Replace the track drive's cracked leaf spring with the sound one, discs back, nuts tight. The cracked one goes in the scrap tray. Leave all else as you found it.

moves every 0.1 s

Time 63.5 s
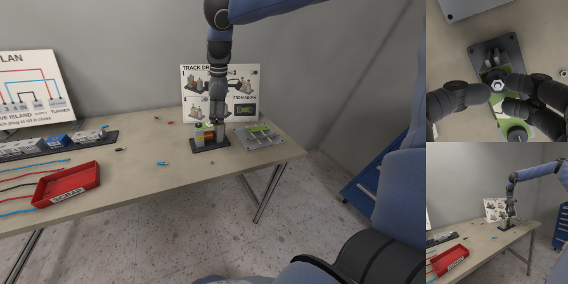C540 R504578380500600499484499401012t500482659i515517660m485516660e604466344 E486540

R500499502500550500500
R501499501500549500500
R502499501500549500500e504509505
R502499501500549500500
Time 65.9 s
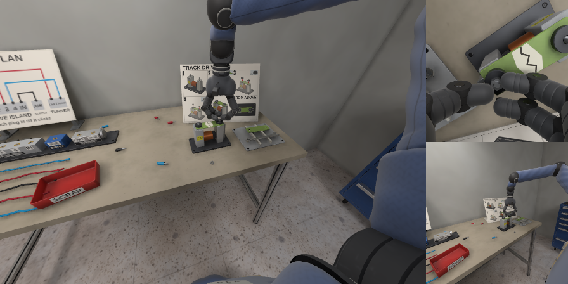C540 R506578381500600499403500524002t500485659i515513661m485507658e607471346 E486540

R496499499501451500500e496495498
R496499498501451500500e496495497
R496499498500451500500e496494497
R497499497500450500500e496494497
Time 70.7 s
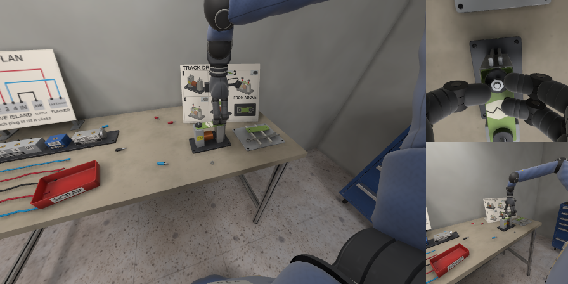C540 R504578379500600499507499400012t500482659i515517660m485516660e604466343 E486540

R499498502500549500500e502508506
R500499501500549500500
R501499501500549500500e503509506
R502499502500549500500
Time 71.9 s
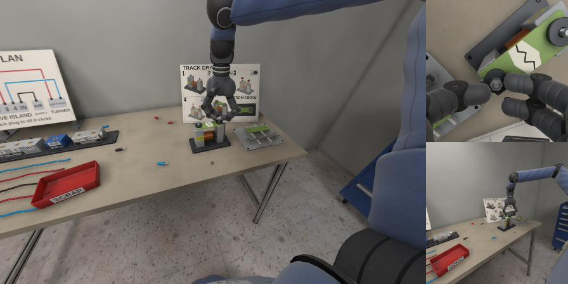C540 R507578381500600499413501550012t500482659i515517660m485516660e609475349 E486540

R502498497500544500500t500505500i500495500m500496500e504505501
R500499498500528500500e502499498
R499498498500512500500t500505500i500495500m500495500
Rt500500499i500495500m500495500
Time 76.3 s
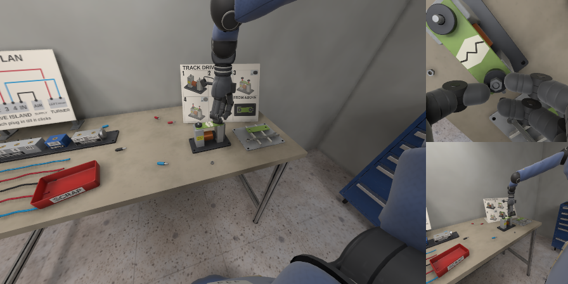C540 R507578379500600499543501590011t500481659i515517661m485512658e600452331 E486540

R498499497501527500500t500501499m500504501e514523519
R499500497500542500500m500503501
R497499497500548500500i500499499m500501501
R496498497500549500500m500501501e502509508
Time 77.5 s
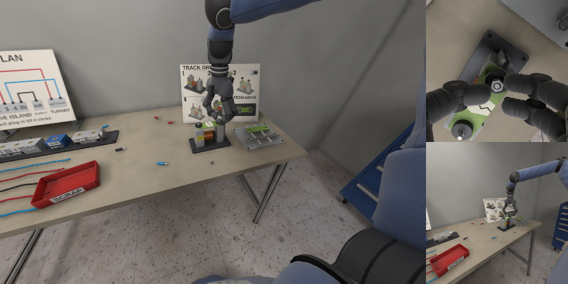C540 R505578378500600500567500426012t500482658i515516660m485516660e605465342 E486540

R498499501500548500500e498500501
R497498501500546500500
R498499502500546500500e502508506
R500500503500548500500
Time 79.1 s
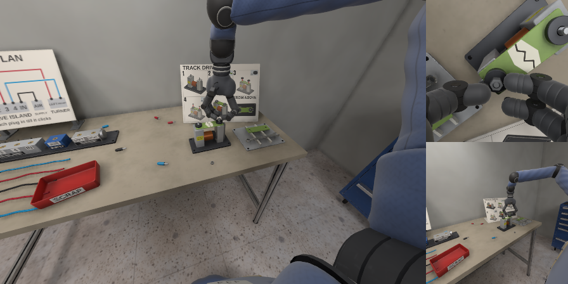C540 R507578381500600500415500552012t500482658i515516660m485516660e609475349 E486540

R501498497500542500500t500505500i500495500m500495500e504505502
R500499498500526500500e501499498
R499499498500511500500t500504500i500495500m500495500
Rt500499500i500495500m500495500
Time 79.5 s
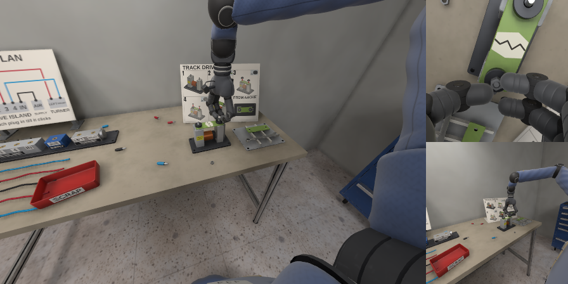C540 R507577381500600500443500583005t500484659i515513660m485512660e609475348 E486540

R499499499i500500499m500495500
Rt500501499i500499499m500500499
Rt500504498i500498499m500500499
R499499499500492500500t500505498i500497499m500500499e500498499
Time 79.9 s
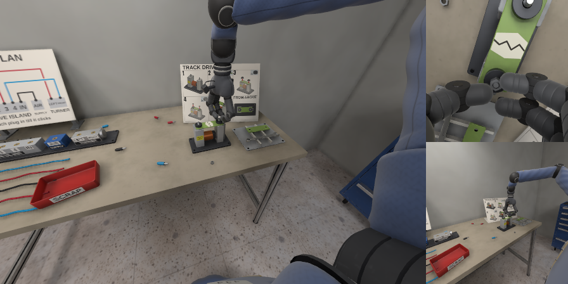C540 R507577381500600499444501583004t500484659i515512660m485509659e609475348 E486540

R498499500500474500500t500504498
R497499501501458500500t500504498i500496498e497495498
R497499501501451500500t500504498i500495498
R497499500500451499500t500505497m500499499e496494497
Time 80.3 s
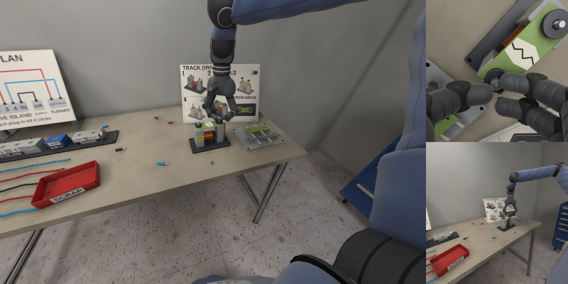C540 R506578381500600500410500544004t500485659i515513660m485509659e608473347 E486540

R496499500500451499500i500494497m500498499
R496499499500450500500t500506497e496494497
R496499499500450500500e497494497
R497499498500451500500e497493496
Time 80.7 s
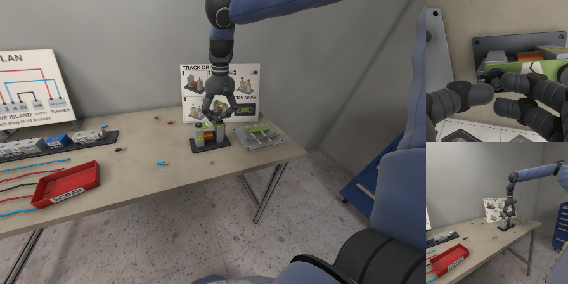C540 R505578381500600499404500473002t500485659i515513661m485507658e606469346 E486540

R497499498501451500500
R497499497501451500500
R497499497500451500500e497494496
R498499496500450500500
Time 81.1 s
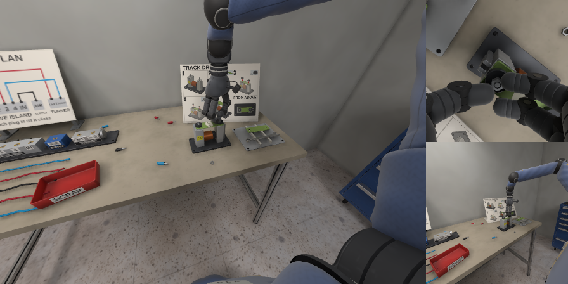C540 R504577381500600499445500417002t500486659i515514661m485507658e604466344 E486540

R498499496500450500500e498492494
R499499496500451500500e498492494
R500499496501451499500
R500499496501450500500
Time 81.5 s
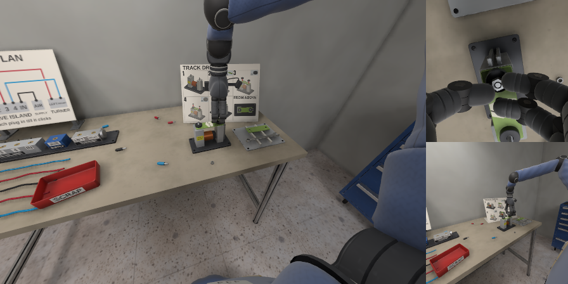C540 R504578379500600500514500401002t500486659i515514661m485507658e603462341 E486540

R501499496500451500500e500494494
R502499496500451500500e500493493
R502499497500450500500t500504498i500492496e500493493
R503499497500451500500
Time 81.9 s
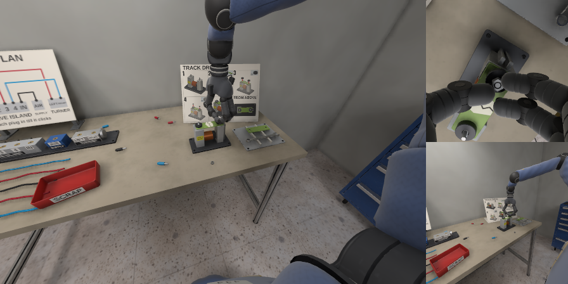C540 R505578378500600499576499435002t500486659i515514661m485507658e603459338 E486540

R503499498500451500500
R503499499500451500500e499494494
R503499499500451500500
R503499500501450500500
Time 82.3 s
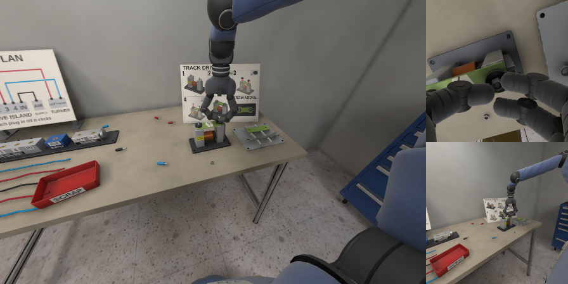C540 R506577378500600499600500501002t500486659i515513661m485507658e602456335 E486540

R503499500501450500500e498493493
R503499501500451499500
R502499501500451499500
R502499502500451500500e497494493
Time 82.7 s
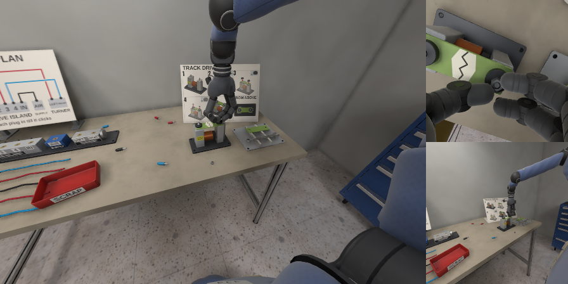C540 R507577378501600500574500567002t500485659i515513661m485507658e601453332 E486540

R501499502500460500500t500502499i500496498
R501499501500477500500t500501500i500501500e501503502
Rt500499500i500502500m500502500
R500499499500498500500t500497500i500504500m500503500
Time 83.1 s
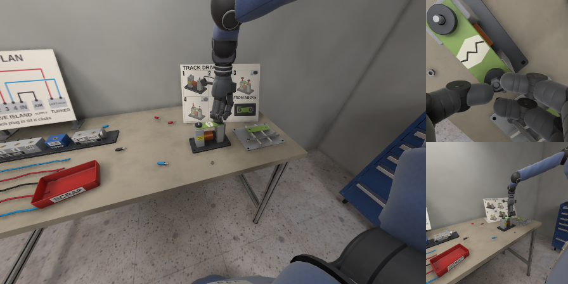C540 R508577379500600499543501590004t500484659i515513660m485507658e601452331 E486540

R499499499t500496500i500504500m500505500
hold
Rt500499500m500505501
R499498498501511500500t500501499m500504501e510516513
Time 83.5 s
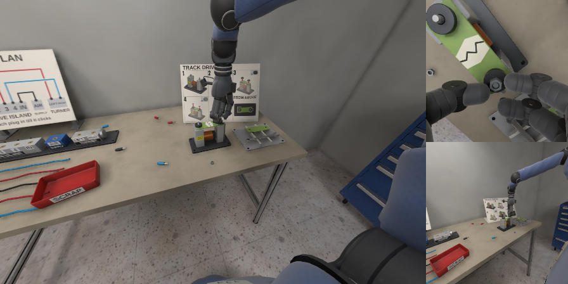C540 R508577379500600499543501590012t500481659i515517661m485512658e601452331 E486540

R498498497501529500500m500504501e514523519
R498500497500543500500m500502501
R497499497500548500500i500499500m500502501
R496498496500549500500m500501501e503509508
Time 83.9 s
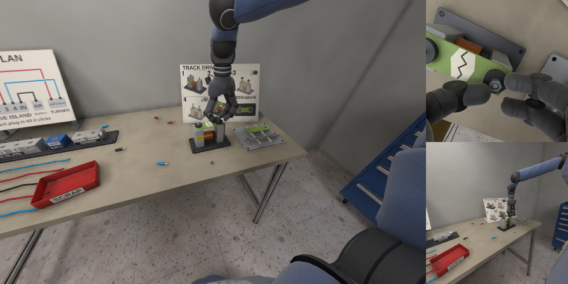C540 R507577378500600500583500556012t500482659i515517661m485516659e604459337 E486540

R496499496500550500500e502508507
R496499498500549500500e501508507
R496499499500549500500e501509508
R496499499500549500500e501509508
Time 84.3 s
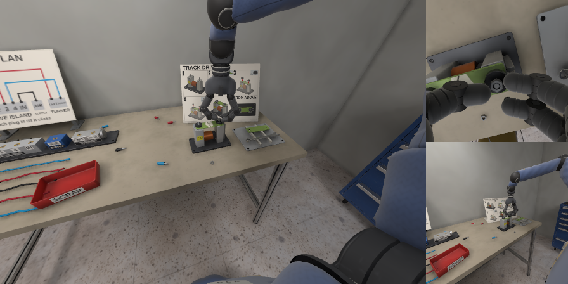C540 R506577378500600500599500487012t500482659i515516660m485516660e605462339 E486540

R496499499500549500500e501509508
R497499500500548500500e501509508
R497498501500547500500e500506505
R497499501500547500500e499501502
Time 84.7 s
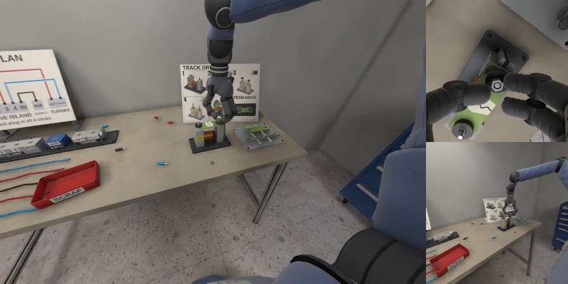C540 R505577378500600500567500426012t500482659i515516660m485516660e605464342 E486540

R497499501500548500500
R498499501500548500500e501506505
R499500502500549500500
R499498502500549500500e503508506
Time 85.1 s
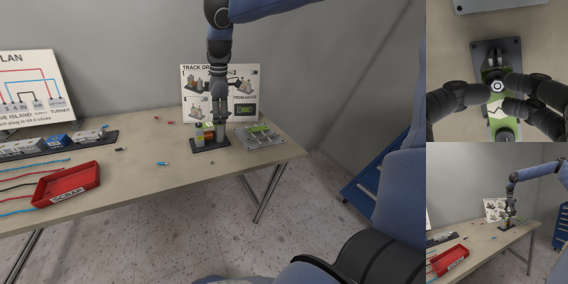C540 R504577379500600499503499400012t500482659i515516660m485516660e604466343 E486540

R499498502500549500500
R500499502500549500500e504509506
R501500502501550500500
R501498501501550500500e504508505
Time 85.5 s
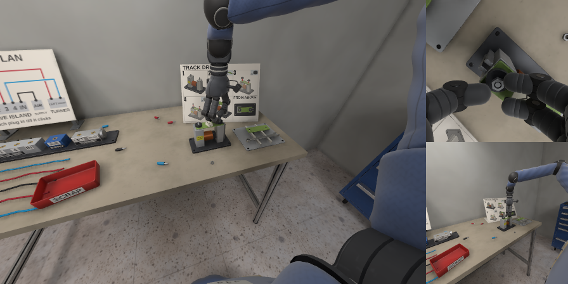C540 R504577381500600500436500423012t500482659i515516660m485516660e606469346 E486540

R502498501500549500500
R502499500500549500500e505509505
R502499500500549500500
R502498499500550500500e505508503
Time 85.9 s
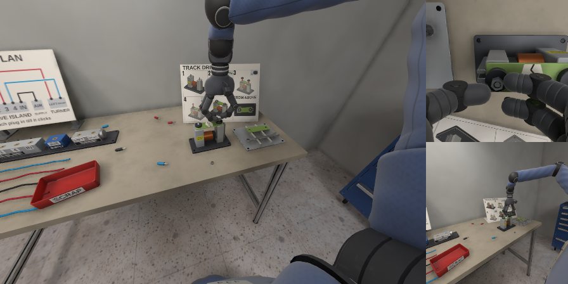C540 R505577381500600500401500484012t500482659i515516660m485516660e607472348 E486540

R502499499500550500500
R502499498500549500500e506508503
R502499498500548500500
R502499497500547500500e505504501
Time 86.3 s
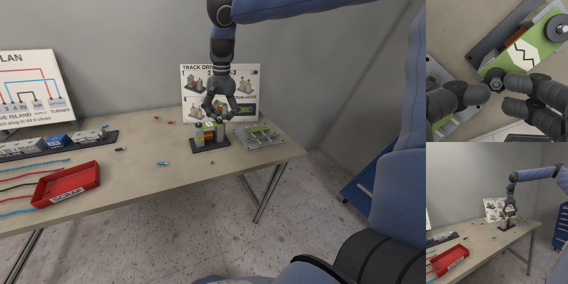C540 R507577381500600500415500553012t500482659i515516660m485516660e609475349 E486540

R501499497500541500500t500505500i500495500m500495500e503497497
R500498497500525500500e501493494
R500498498500511500500t500505500i500494500m500495500e500494495
Rt500499500i500498500m500495500
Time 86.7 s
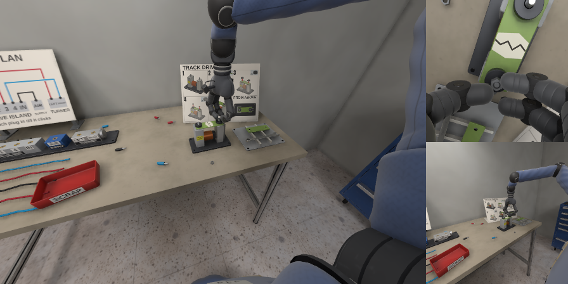C540 R507577381500600499443501582005t500485659i515513661m485512660e609472347 E486540

Ri500499499m500495500
Rt500502498i500497498m500500499
Rt500505498i500496498m500500499
R499499499500494500500t500504498
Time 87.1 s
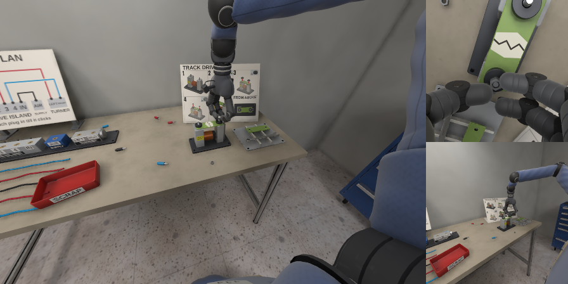C540 R507577381500600499444501583004t500484659i515512661m485509659e609472347 E486540

R498499499500476500500t500504498e499498499
R497499500500459500500
R497499500501451500500t500504498e497495497
R497499500501450500500
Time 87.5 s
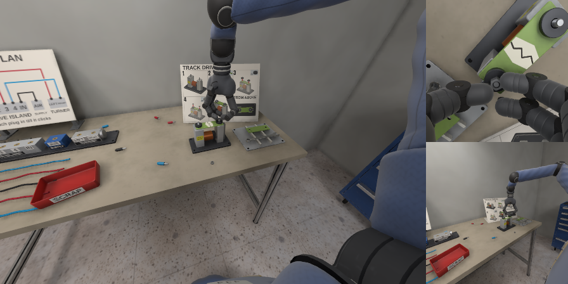C540 R506577381500600499411500546004t500485659i515512661m485509659e608470345 E486540

R497499500500450500500t500505497i500495497m500499499e495494497
R496499499500450499500i500494497
R496499499501450499500e495493497
R496499498500450500500e496493496
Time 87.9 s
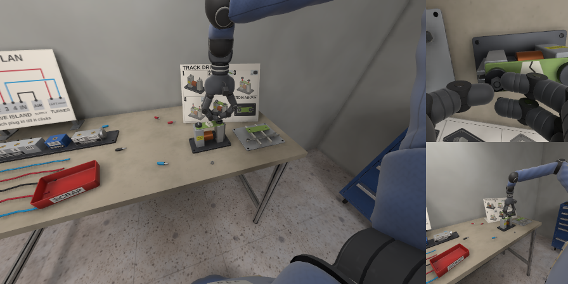C540 R505577381500600500403500474003t500485659i515513661m485508658e605467344 E486540

R497499497500450500500e497493496
R497499497500450500500
R498499496500450500500e498494496
R498499496500450500500e497493494
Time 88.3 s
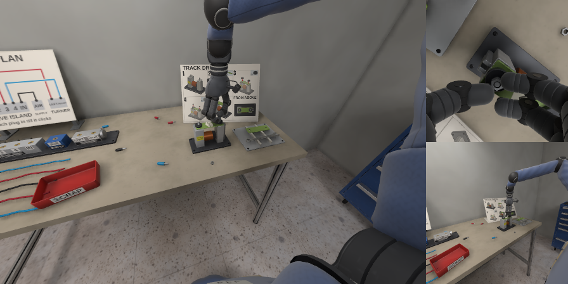C540 R504577380500600499445499416003t500485659i515513661m485508658e604464342 E486540

R499499496501450500500e497493494
R499499496501450500500e498494494
R500499496500450500500e499494495
R501499496500450500500e499494494
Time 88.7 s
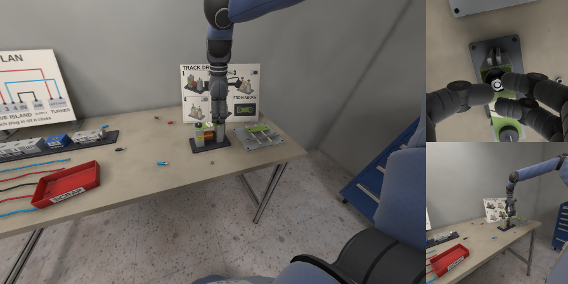C540 R504577379500600499515499401003t500485659i515513661m485508658e602460339 E486540

R501499496500450500500e499494494
R501499497500450500500e499494494
R502499497500450500500
R502499497501450500500e500494493
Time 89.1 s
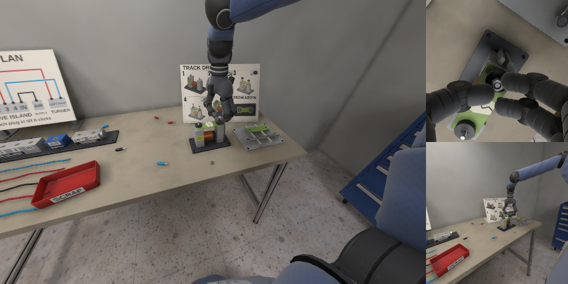C540 R505577378500600499577499436003t500485659i515513661m485508658e601457336 E486540

R503499498501450500500
R503499498500450500500e498493493
R503499499500451500500
R503499500500451499500
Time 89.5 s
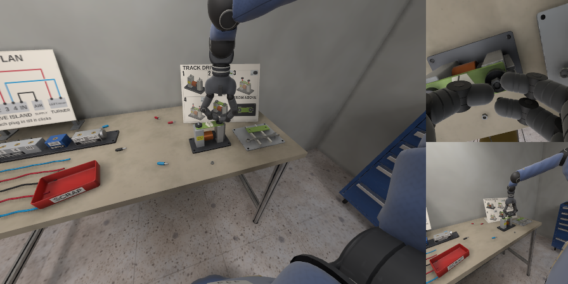C540 R506577378500600500600500504003t500485659i515513661m485508658e601453332 E486540

R503499500500450499500e497493493
R502499501500450500500
R502499501500450500500e497493493
R502499502500450500500
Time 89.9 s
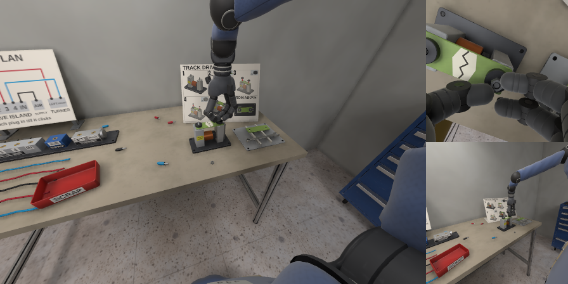C540 R507577378500600499572500569003t500485659i515513661m485508658e599450329 E486540

R501499501500459500500
R500499500500476500500
R500497500500490500500e505505504
R500492499e508508506
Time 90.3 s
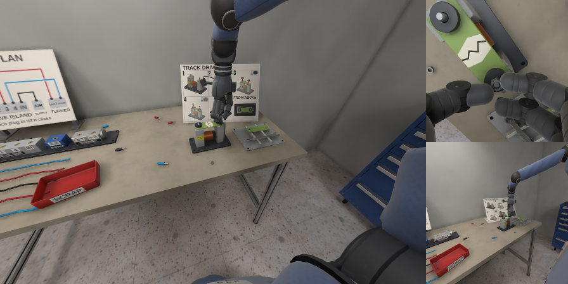C540 R508577379500600499538501592003t500485659i515513661m485508658e599449328 E486540

R500487499e510509506
R499481499e510509506
R498482498t500504498i500493496e508509506
Re505506504
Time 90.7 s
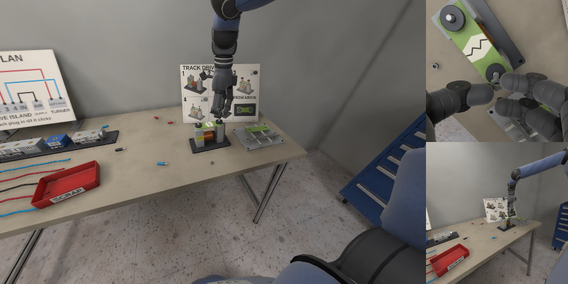C540 R508571379500600499538501592003t500485659i515513661m485508658e603452330 E486540

R499497499
hold
hold
R500499486501511500500e512513508
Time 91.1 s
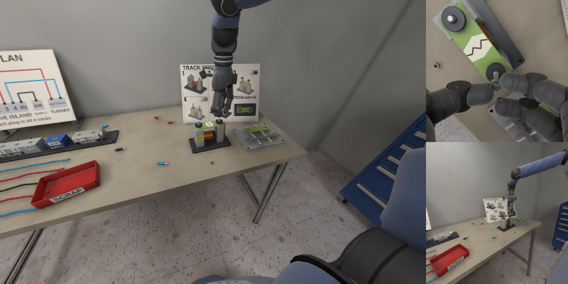C540 R508570379500600499538501592003t500485659i515513661m485508658e603452330 E486540

R500499474501523500500e520522513
R501499468500533500500e521522512
R501499466499538500500e515514505
R500499467499541500500e512508500
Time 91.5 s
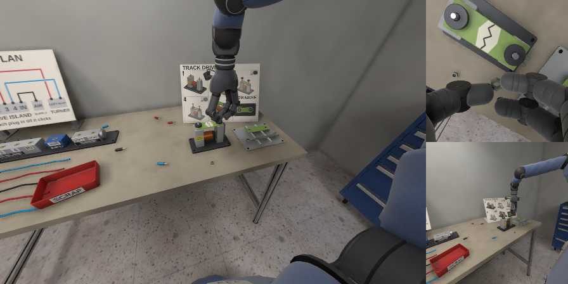C540 R508570367500600500574500568003t500485659i515513661m485508658e610459333 E486540

R500499469499542500500e510505499
R500500471499543500500e509505500
R501504473499543500500e508506501
R501508475500542500500e507508502
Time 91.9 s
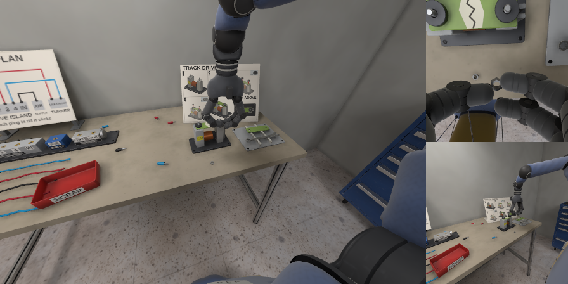C540 R509571356500600500599500512003t500485659i515513661m485508658e614461333 E486540

R500512479500542500500e505509506
R500517483499542500500e504511509
R499522487499543500500e502513512
R499527492499545500500e501516515
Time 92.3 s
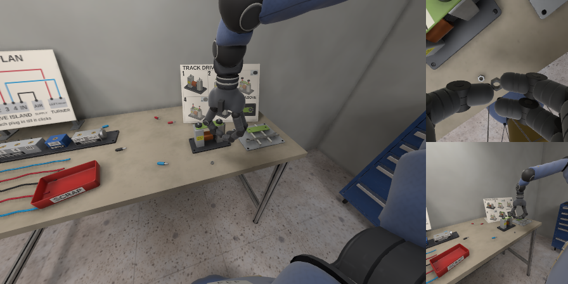C540 R509578349501600500588499453003t500485659i515513661m485508658e614464336 E486540

R500531496500546500500e500518518
R500536498500546500500e498521521
R499539498500542501500e498525523
R499539498500528501500e498530526
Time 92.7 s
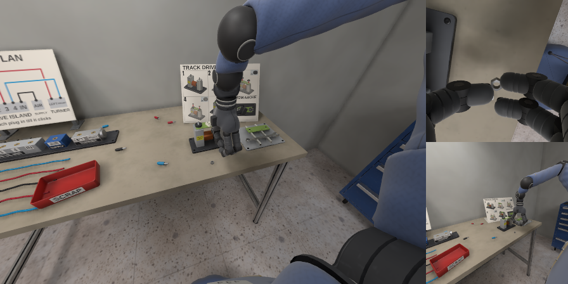C540 R509594348500600499541499409003t500485659i515512661m485508658e612472345 E486540

R500535499501513500500e498528524
R500527499e498521517
R499517499t500503499i500495497e500513509
R499507499t500501500i500498499e502507504
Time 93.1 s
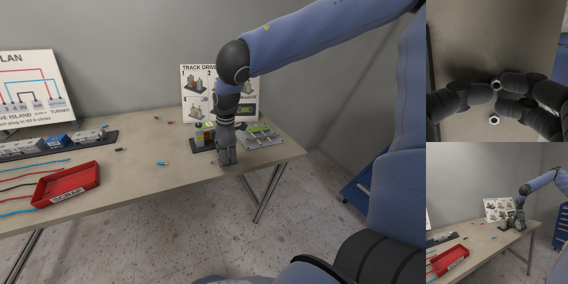C540 R509606348501600500530500405003t500485659i515512661m485508658e609480352 E486540

R500502498500500500500t500499500i500501500m500501500e503504501
Rt500497500i500503500m500503500
R499499499t500496500i500504500m500504500
Rt500495500i500506500m500506500
